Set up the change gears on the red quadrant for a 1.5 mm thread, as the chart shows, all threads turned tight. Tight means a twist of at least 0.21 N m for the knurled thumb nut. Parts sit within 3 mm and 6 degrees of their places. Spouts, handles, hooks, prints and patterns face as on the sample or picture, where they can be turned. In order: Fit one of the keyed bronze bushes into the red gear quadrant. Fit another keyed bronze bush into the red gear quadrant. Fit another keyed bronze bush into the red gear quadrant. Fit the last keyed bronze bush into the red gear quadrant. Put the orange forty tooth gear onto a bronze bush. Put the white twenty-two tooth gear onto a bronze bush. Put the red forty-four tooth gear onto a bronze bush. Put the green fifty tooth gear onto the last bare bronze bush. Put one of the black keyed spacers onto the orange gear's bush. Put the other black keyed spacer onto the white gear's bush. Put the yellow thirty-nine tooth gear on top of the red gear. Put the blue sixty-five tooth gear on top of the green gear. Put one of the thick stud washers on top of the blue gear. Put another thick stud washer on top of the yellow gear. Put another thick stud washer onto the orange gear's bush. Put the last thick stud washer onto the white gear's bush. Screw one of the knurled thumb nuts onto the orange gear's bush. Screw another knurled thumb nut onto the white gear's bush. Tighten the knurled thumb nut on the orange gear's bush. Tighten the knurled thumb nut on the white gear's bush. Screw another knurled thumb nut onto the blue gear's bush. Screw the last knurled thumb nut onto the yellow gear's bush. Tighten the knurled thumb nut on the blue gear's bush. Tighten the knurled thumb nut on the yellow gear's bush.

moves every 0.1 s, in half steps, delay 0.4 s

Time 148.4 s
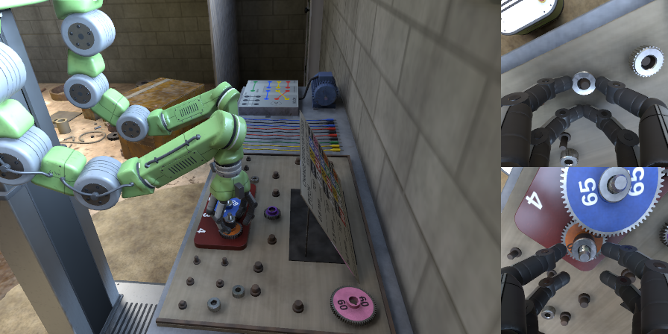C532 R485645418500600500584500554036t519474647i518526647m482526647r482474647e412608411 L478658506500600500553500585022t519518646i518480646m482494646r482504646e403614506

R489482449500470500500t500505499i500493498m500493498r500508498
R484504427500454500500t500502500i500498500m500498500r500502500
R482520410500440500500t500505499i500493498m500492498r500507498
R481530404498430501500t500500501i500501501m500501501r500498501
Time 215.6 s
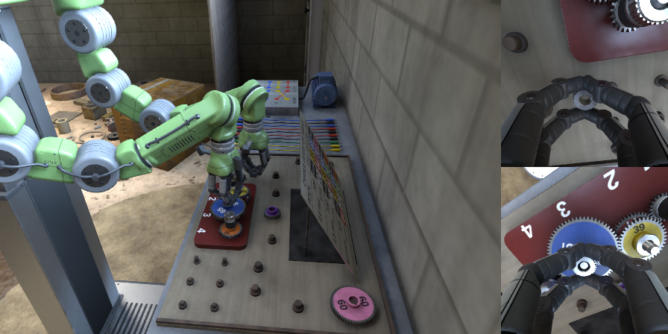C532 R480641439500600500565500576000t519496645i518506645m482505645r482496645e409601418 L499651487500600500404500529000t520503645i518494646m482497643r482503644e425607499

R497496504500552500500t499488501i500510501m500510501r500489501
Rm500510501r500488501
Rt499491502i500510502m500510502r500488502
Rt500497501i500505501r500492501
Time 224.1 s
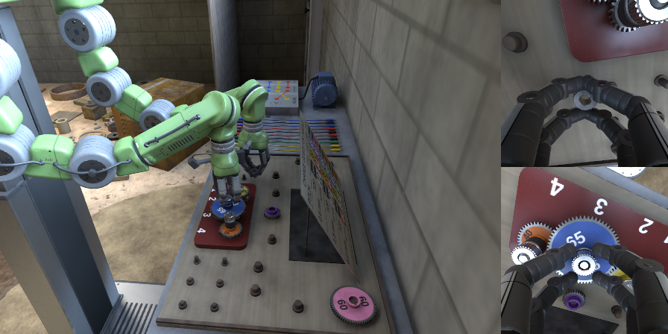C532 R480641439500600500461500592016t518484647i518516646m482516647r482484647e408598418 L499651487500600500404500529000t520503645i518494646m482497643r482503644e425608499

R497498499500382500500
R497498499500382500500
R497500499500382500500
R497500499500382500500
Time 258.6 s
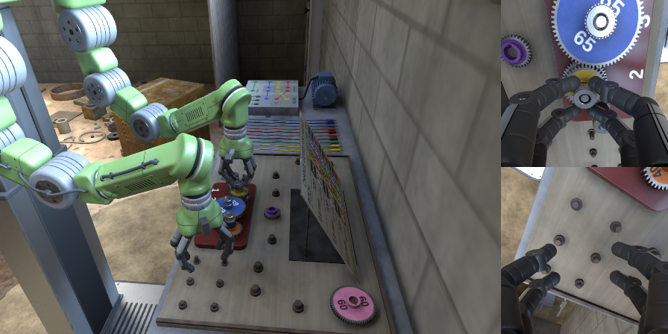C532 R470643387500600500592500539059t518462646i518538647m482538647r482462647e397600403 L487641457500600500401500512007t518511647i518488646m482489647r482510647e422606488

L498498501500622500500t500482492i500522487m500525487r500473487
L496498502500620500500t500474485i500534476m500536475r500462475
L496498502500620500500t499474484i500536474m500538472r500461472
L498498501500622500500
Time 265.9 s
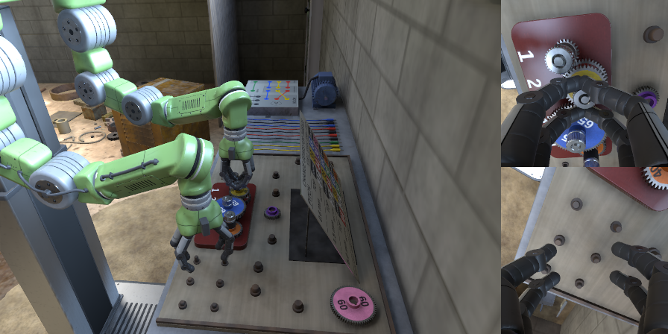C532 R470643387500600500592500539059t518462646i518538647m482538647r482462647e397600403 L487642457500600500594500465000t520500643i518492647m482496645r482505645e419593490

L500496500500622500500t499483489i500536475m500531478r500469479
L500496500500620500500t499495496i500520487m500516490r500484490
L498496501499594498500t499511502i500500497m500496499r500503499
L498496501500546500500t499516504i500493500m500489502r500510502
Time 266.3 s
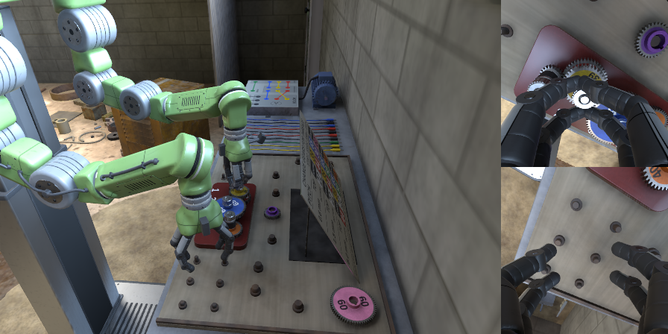C532 R470643387500600500592500539059t518462646i518538647m482538647r482462647e397600403 L487642457500600500532500405000t520499643i518491647m482496645r482505645e418589490

L499496498t499514504r500510502
Lt499511503i500494501m500491502r500510502
Lt499504500m500496500r500507501
Lt499501500r500502500
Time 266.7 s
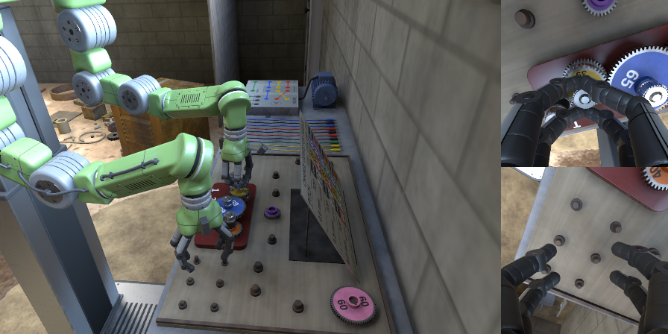C532 R470643387500600500592500539059t518462646i518538647m482538647r482462647e397600403 L487642457500600500452500412000t520502643i518491646m482495645r482506645e418585491

Lr500499500
L495500503t500499500
hold
L496500502r500499500
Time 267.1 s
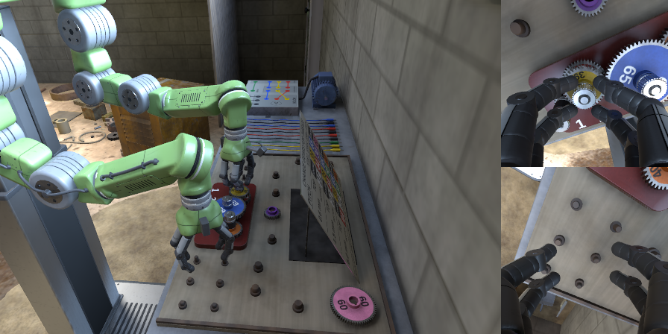C532 R470643387500600500592500539059t518462646i518538647m482538647r482462647e397600403 L488641456500600500447500415016t519517647i518485646m482484647r482517647e418585490

hold
hold
L498498501499452498500
L498498501499404498500
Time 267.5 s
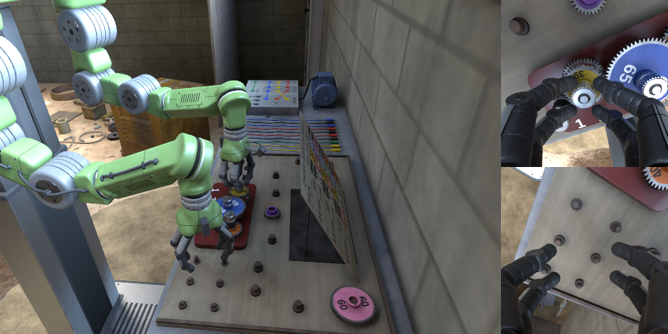C532 R470643387500600500592500539059t518462646i518538647m482538647r482462647e397600403 L487642457500600500448500415016t518516647i518484646m482484646r482517647e418585490

L498500501500384500500
L498500501500382500500
L498498501500382500500
L498498501500382500500
L498498501500382500500
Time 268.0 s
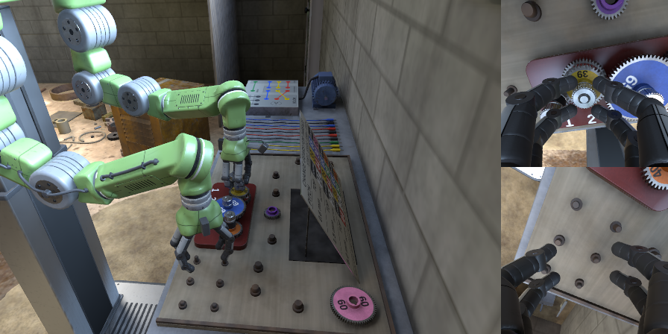C532 R470643387500600500592500539059t518462646i518538647m482538647r482462647e397600403 L487642457500600500479500402016t518516647i518484646m482484646r482516647e418587490

L498500501500382500500
L497500504500382500500
L498498501500382500500
L498498501500382500500
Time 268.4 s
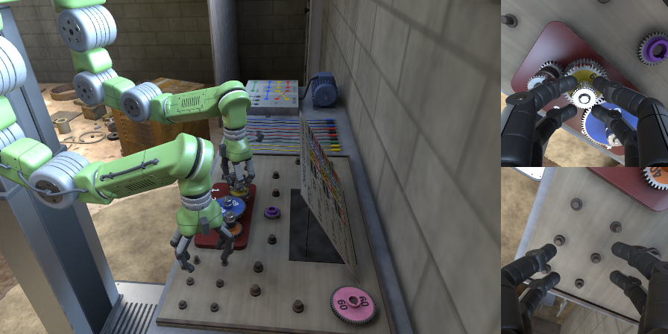C532 R470643387500600500592500539059t518462646i518538647m482538647r482462647e397600403 L487642457500600500562500421016t518516647i518484646m482484646r482516647e419591490

L498500501500384500500t500497500i500502500m500502500r500497500
L498500501500382500500t500495500i500505500m500504500r500495500
L498498501500382500500
L498498501500382500500t500499500i500501500m500501500r500499500
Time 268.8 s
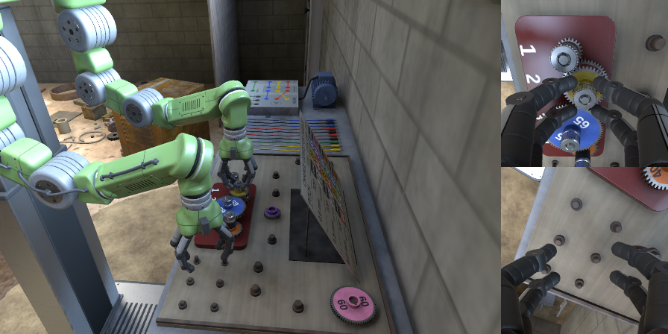C532 R470643387500600500592500539059t518462646i518538647m482538647r482462647e397600403 L487642457500600500600500497016t518516647i518484646m482484646r482516647e419596490

L498500501500398500500t500494497i500509496m500508497r500491496
L498500501500480500500t500499500i500501500m500501500r500499500
L496502500500566500500t500497499i500505499m500504499r500495499
L496500500500610500500t500493497i500511495m500509496r500489495
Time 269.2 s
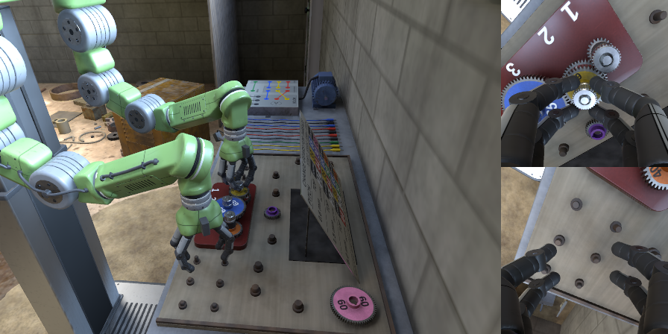C532 R470643387500600500592500539059t518462646i518538647m482538647r482462647e397600403 L487642457500600500566500575008t518512647i518488647m482487646r482512647e420600489

L496500502500618500500t500489495i500517492m500515493r500482492
L498500501500618500500t500493497i500511495m500511495r500487494
L498498501500618500500t499496498i500508497m500506497r500491496
L496496502500618500500t499498499i500505498m500503499r500495498
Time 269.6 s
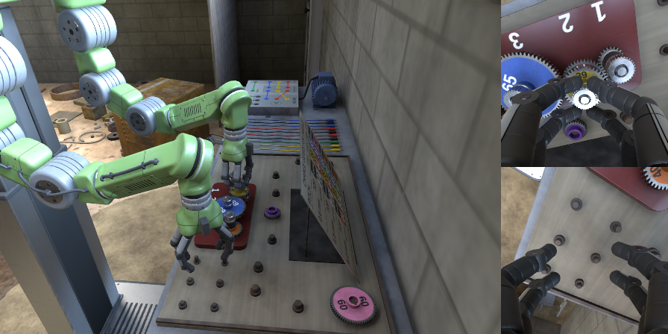C532 R470643387500600500592500539059t518462646i518538647m482538647r482462647e397600403 L487642457500600500551500586003t519509646i518490646m482490645r482510646e420601489

L497498504500618500500t499496499i500507497m500505498r500492497
L499498503500618500500t499490496i500516492m500513494r500482492
L499498503500618500500t499484491i500527484m500523486r500471483
L499496503499618498500t499480487i500534477m500528481r500464476
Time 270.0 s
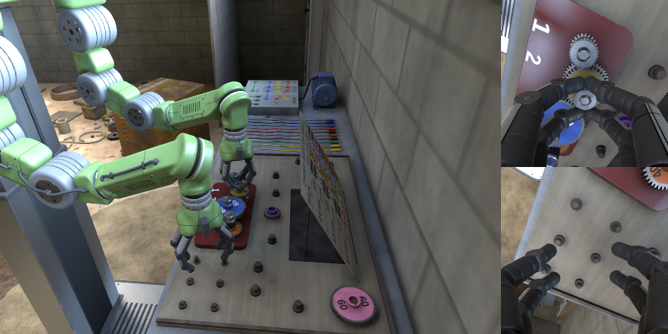C532 R470643387500600500592500539059t518462646i518538647m482538647r482462647e397600403 L487642457500600500599500516000t519506644i518493645m482494644r482507645e420597490

L499496503497618499500t499481488i500535476m500528480r500462474
L500496500500620500500i500536475
L502496499500620500500t498505505i500498501m500495505r500498501
L499498498500620500500m500496505r500497501
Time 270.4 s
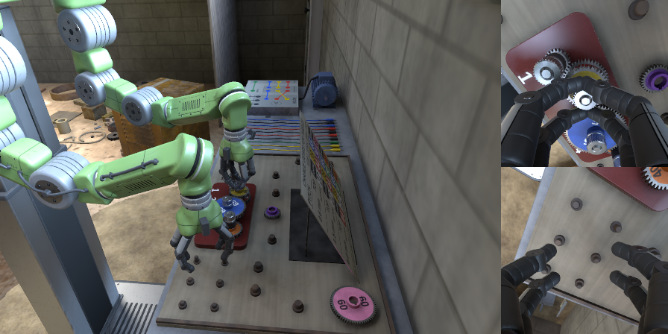C532 R470643387500600500592500539059t518462646i518538647m482538647r482462647e397600403 L487642457500600501576501435000t520501643i518494645m482498642r482508646e419593490

L499500498500618500500t498508504i500505498m500494503r500498499
L499504498500620500500t498498499i500526489m500509495r500478489
L499504498500612500500t498489493i500541477m500521485r500462477
L499508498501572502500t498482488i500545470m500528479r500457470
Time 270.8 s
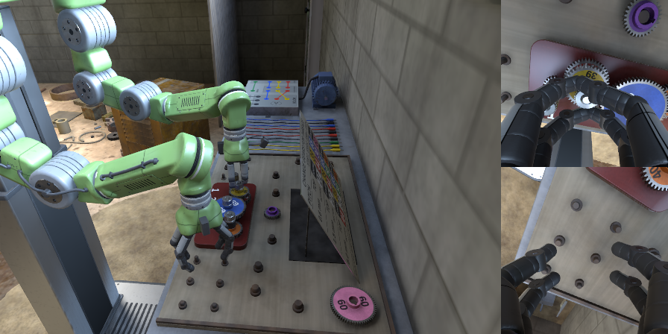C532 R470643387500600500592500539059t518462646i518538647m482538647r482462647e397600403 L487642457500600500499500400000t520497641i518489647m482501642r482508646e418589490

hold
hold
hold
L498500501
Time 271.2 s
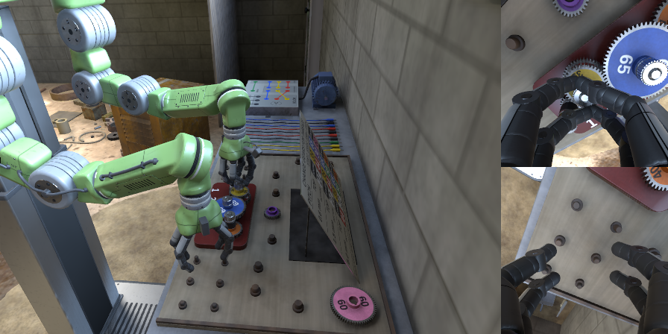C532 R470643387500600500592500539059t518462646i518538647m482538647r482462647e397600403 L487641457501600500424500435000t520496642i518489648m482503642r482511647e418585491

hold
hold
hold
L498498501500500500500
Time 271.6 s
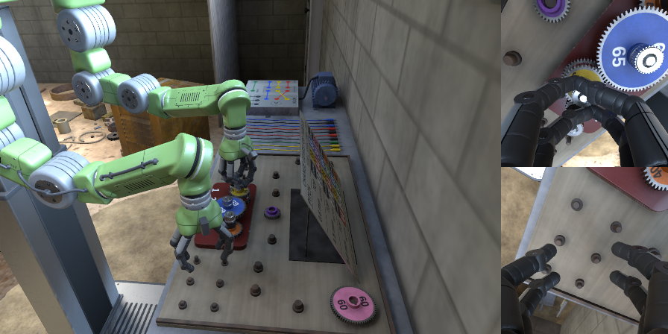C532 R470643387500600500592500539059t518462646i518538647m482538647r482462647e398600403 L487641457500600500417500445000t519495641i518489648m482503641r482511648e418584490

hold
Lt499484488m500527479
Li500542470r500459470
L498500501t499486489i500540472m500525480r500460472
L498504501499496498500t499498495i500526483m500511490r500474483
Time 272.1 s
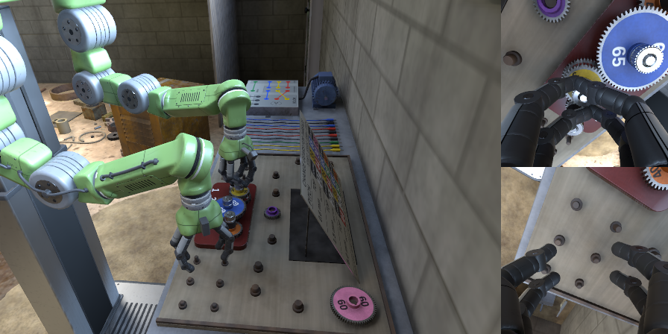C532 R470643387500600500592500539059t518462646i518538647m482538647r482462647e397600403 L487641457500600500417500445000t519496641i518489648m482503642r482511647e418584490

L499508503499494498500t500519502i500500496m500486501r500500496
Lt500530505i500482501m500469505r500518500
L498506501t500530505i500479502m500469506r500520501
L498504501t500520503m500471506r500517502
L498498501t500505501i500494501m500490502r500505501
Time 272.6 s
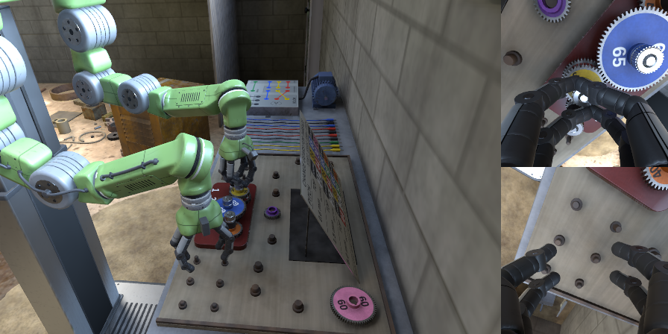C532 R470643387500600500592500539059t518462646i518538647m482538647r482462647e397600403 L487641457500600500417500444000t519497641i518490647m482502641r482510647e418585490

L498482501t500504501i500494500m500494501r500505500
L497470504500496500500t500507501i500491499m500492500r500509500
L497468515500482500500t500510501i500489499m500491500r500511500
L495476530500464500500e497504511
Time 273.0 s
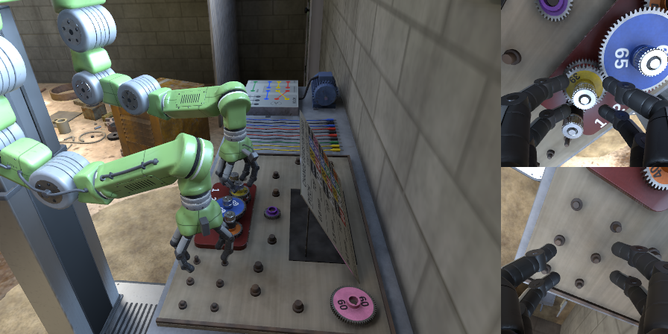C532 R470643387500600500592500539059t518462646i518538647m482538647r482462647e397600403 L488642457500600500418500442039t519529645i518473648m482473646r482527647e418585490

L495484546500440500500t499503500i500496500
L496492556500420500500i500499500m500499500
L495494559500412500500r500500499
L495498555501410502500t500499500i500501499m500501500r500499499
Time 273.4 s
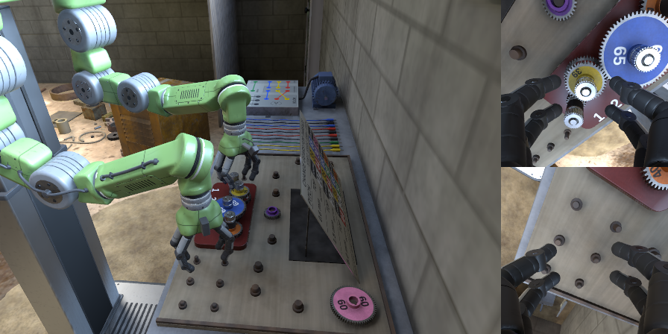C532 R470643387500600500592500539059t518462646i518538647m482538647r482462647e397600403 L487637458500600500422500438055t519536646i518465647m482464646r482535647e418583491

L495500550501410502500
L495502546500410500500
L497500545500410500500
L497500545500410500500
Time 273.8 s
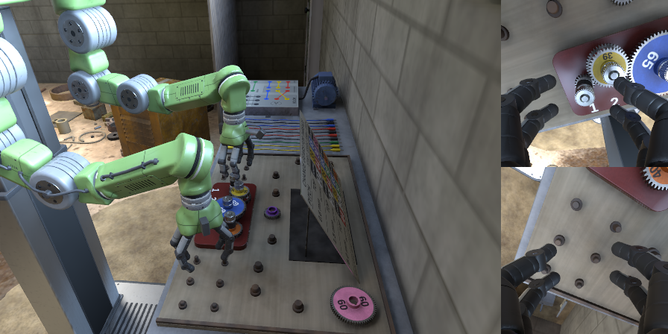C532 R470643387500600500592500539059t518462646i518538647m482538647r482462647e397600403 L487635469501600500464500407062t518539646i518461647m482461646r482539647e415586495

L495500546500410500500
L495500546501410502500
L495500546501410502500
L497502545502410499500
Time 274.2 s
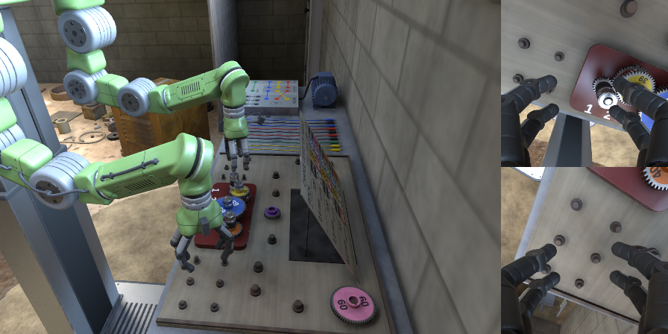C532 R470643387500600500592500539059t518462646i518538647m482538647r482462647e397600403 L486635479500600499531499405060t518538646i518462646m482462647r482538646e413590499

L496504548502410499500
L495506550501410502500e494506514
L494516553501412502500e494502514
L495524550500420500500
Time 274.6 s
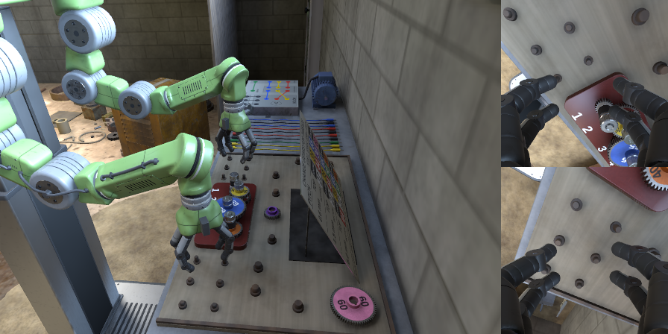C532 R470643387500600500592500539059t518462646i518538647m482538647r482462647e397600403 L486635489500600499583500445060t518538646i518462646m482462647r482538646e412594502

L496528531500440500500
L498524513502462499500
L499514503
L499504498500496500500
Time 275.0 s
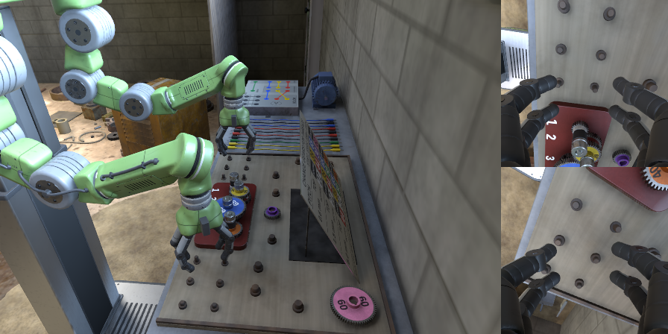C532 R470643387500600500592500539059t518462646i518538647m482538647r482462647e397600403 L485637499500600500600500509060t518538646i518462646m482462647r482538646e411596504

hold
hold
hold
hold
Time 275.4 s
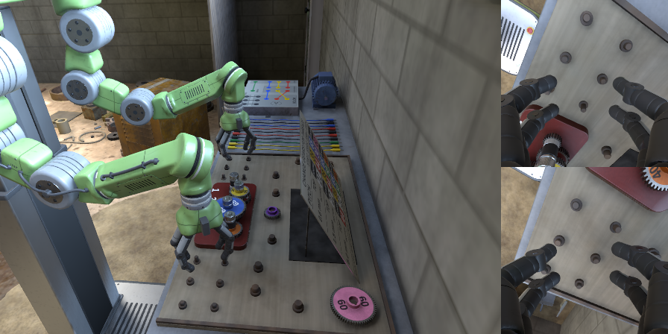C532 R470643387500600500592500539059t518462646i518538647m482538647r482462647e397600403 L485643504500600500592500539060t518538646i518462646m482462647r482538646e410600506

hold
hold
hold
hold
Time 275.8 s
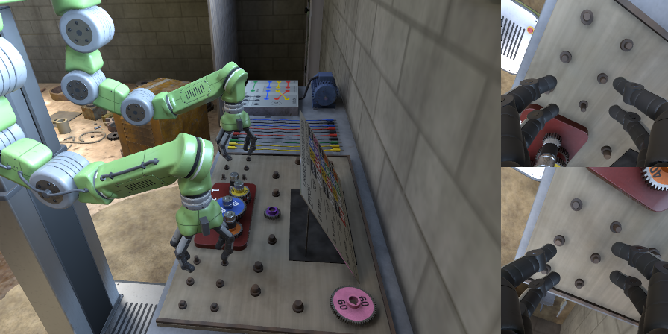C532 R470643387500600500592500539059t518462646i518538647m482538647r482462647e397600403 L485643503500600500592500539060t518538646i518462646m482462647r482538646e410600506

hold
hold
hold
hold
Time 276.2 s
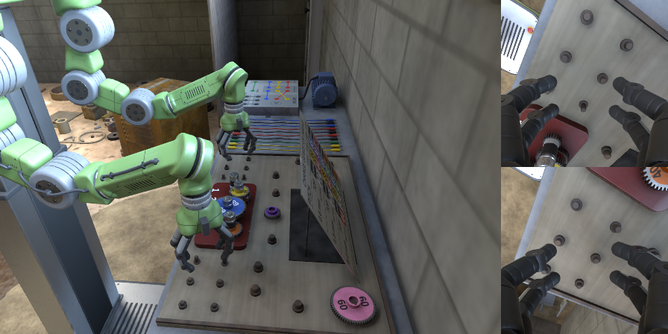C532 R470643387500600500592500539059t518462646i518538647m482538647r482462647e397600403 L485643503500600500592500539060t518538646i518462646m482462647r482538646e410600506

done
